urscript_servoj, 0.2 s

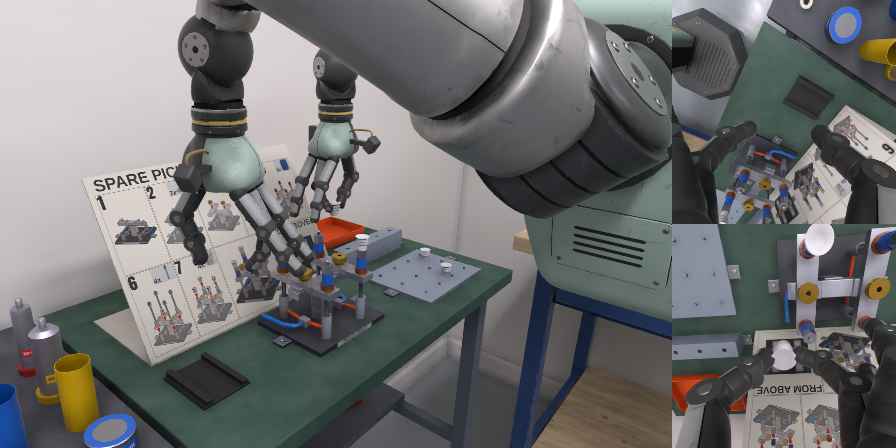R joints 119 14 -115 94 -70 26 77, 537 -53 195, 0 -1 -100, -2 100 -1, 14, tips 0 -17 144, 23 77 145, 0 15 146, -23 79 145. L joints 140 51 -129 128 -74 24 6, 423 272 223, 1 0 -100, 90 44 1, 50, tips 0 35 145, 23 -99 133, 0 -33 147, -23 -96 135. Torso joints 760. Base. Camera -47 613 463, 62 -71 -33, -75 -66 2
servoj([2.0760, 0.2431, -2.0102, 1.6459, -1.2296, 0.4587, 1.3512]) # right
rq_move(226) # right
set_thumb([0.000, -0.017, 0.144]) # right
set_index([0.023, 0.077, 0.145]) # right
set_middle([0.000, 0.015, 0.146]) # right
set_ring([-0.023, 0.079, 0.145]) # right
servoj([2.4474, 0.8945, -2.2463, 2.2395, -1.2988, 0.4173, 0.1062]) # left
rq_move(155) # left
set_thumb([0.000, 0.035, 0.145]) # left
set_index([0.023, -0.099, 0.133]) # left
set_middle([0.000, -0.033, 0.147]) # left
set_ring([-0.023, -0.096, 0.135]) # left
set_torso([0.760])
set_base([0.000, 0.000, 0.0000])

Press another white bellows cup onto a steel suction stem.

servoj([2.0636, 0.1717, -2.0022, 1.5778, -1.2263, 0.4750, 1.3619]) # right
rq_move(255) # right
set_thumb([0.000, 0.005, 0.133]) # right
set_index([0.023, 0.078, 0.145]) # right
set_middle([0.000, -0.020, 0.126]) # right
servoj([2.4471, 0.8941, -2.2455, 2.2399, -1.2981, 0.4177, 0.1074]) # left
rq_move(153) # left
set_index([0.023, -0.104, 0.128]) # left
set_ring([-0.023, -0.100, 0.132]) # left
set_base([0.000, 0.000, -0.0003])
